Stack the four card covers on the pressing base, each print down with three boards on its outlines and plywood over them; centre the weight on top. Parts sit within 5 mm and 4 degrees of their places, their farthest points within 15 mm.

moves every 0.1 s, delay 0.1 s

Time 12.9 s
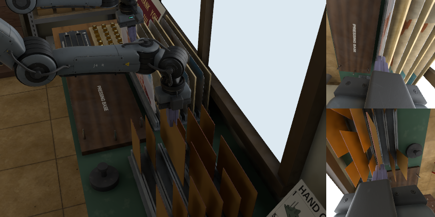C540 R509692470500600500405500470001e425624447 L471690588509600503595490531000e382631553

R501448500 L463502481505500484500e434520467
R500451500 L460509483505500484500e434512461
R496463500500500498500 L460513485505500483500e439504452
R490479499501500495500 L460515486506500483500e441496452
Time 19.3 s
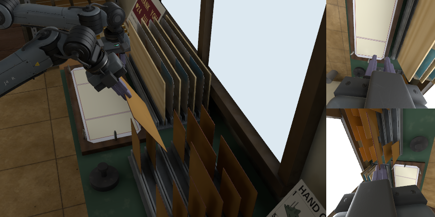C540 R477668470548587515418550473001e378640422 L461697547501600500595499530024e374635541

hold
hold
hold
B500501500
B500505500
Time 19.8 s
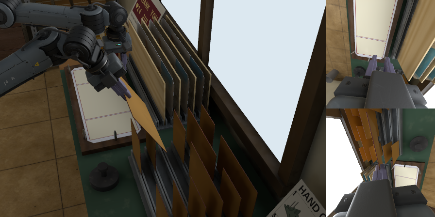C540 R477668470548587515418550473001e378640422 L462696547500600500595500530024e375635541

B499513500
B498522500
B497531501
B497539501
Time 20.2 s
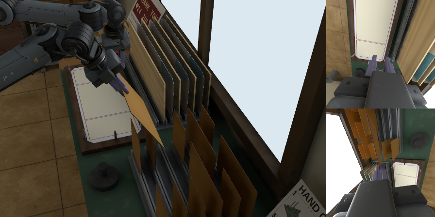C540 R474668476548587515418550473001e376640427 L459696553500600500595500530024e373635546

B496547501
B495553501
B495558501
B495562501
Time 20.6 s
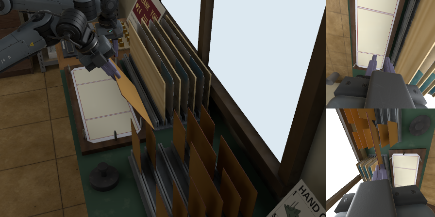C540 R466668497547587516418550473001e368640445 L451696574500600500595500530024e365635565

B495565502
B494567502
B494568501
B495566501
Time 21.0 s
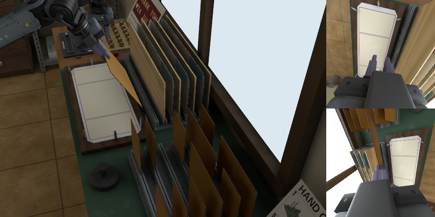C540 R455668525547587516418550473001e358640472 L439696602500600500595500531024e354635591

B495564502
B495561502
B495556501
B496550501
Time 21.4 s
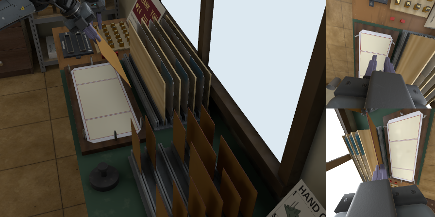C540 R444668552547587516418550472001e347640499 L428696629500600500595500531024e342635618

B496544501
B497537501
B498529500
B498520500
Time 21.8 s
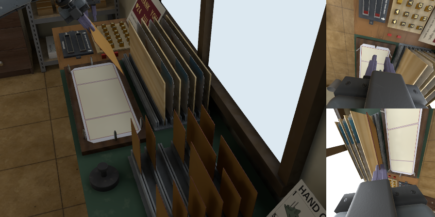C540 R437668570547587516418550472001e340640518 L421696646500600500595500531024e334635637

B499510500
hold
hold
hold
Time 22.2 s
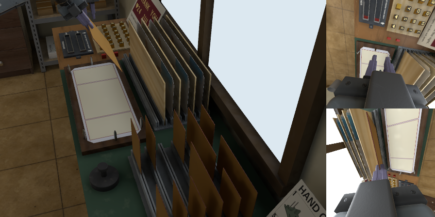C540 R436668573547587516418550472001e338640523 L419696649500600500595500531024e332635642

hold
hold
hold
R499507500501500498500
R498517499501500496500
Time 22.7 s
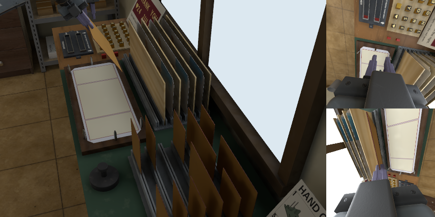C540 R436668573547587516418550472001e338640523 L419696649500600500595500531024e332635642

R495531498502500493500e450491536
R495542496503501490500e452489520
R492548497503501489500e466492494
R492550497504500488500e480495479
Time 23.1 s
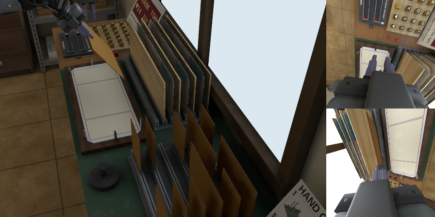C540 R434680572556581518423558474001e319638535 L419696649500600500595500531024e332635642

R492551497505500488500e487497482
R492551497505500488500e494498489
R493549498504500489500e501501494
R495547498503501490500e508503497
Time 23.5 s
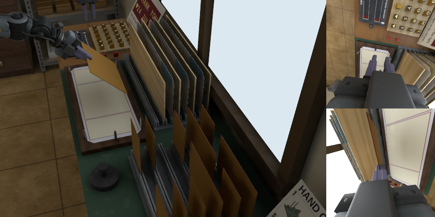C540 R431703571569569522434572479001e313636528 L419696649500600500595500531024e332635642

R496542498503500491500
R498535499502500493500
R499526499
R500516501500500499523
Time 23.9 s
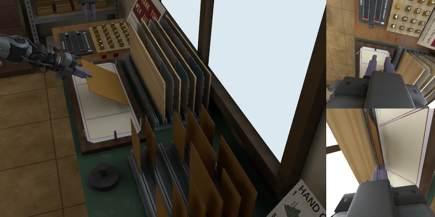C540 R429721570578558525445581482001e318638528 L419696649500600500595500531024e332635642

R500508500
hold
hold
hold
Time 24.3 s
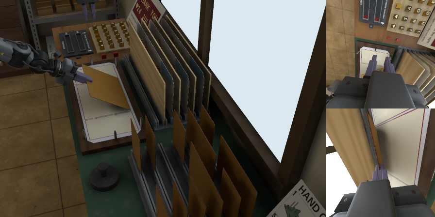C540 R429726570578557525446582482008e321638529 L419696649500600500595500531024e332635642

hold
R499501500
R495507499
R491513497
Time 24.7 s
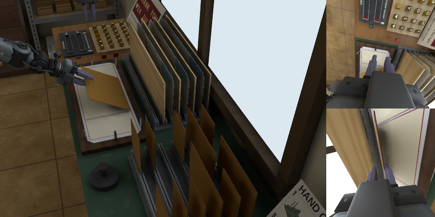C540 R429726570578557525446582482024e321638529 L419696649500600500595500531024e332635642

R487520496
R485525495
R486526495
R488524496
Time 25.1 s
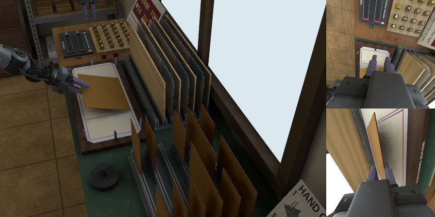C540 R423736568578557525446582482024e322639529 L419696649500600500595500531024e332635642

R490519497
R490513498
R488504497
R487494496
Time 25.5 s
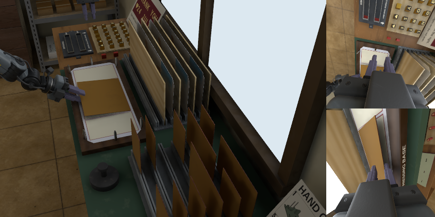C540 R418743567578557525446582482024e326639530 L419696649500600500595500531024e332635642

R489480497
R494469499500500501500
R501467501499500505500
R508470504497500509500e484494495
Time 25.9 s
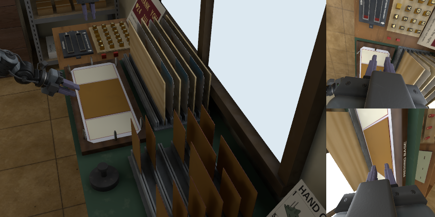C540 R414733566577559525444581482024e315637527 L419696649500600500595500531024e332635642

R514474507496500512500
R518478509495500515500
R520480511495500517500
R519480510495500517500
